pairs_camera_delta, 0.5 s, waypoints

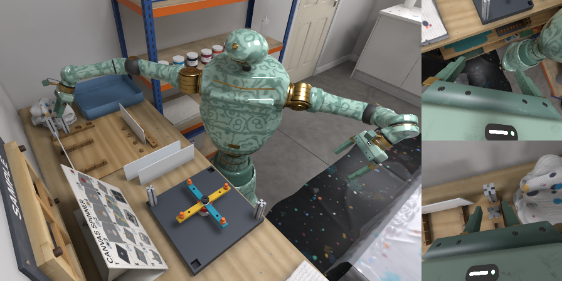R -752 -138 1241, -48 82 30, -62 -57 54, 44. L 484 83 909, -60 60 53, -7 -69 72, 110. Base. Camera 934, 4 -73 -68

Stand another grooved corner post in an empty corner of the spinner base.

R: position x=-2 y=+29 z=+27 rotation rx=+0.3 ry=-0.1 rz=-0.4 | L: position x=+0 y=+0 z=+0 | base forward=+0 left=+0 turn_left=+0.0
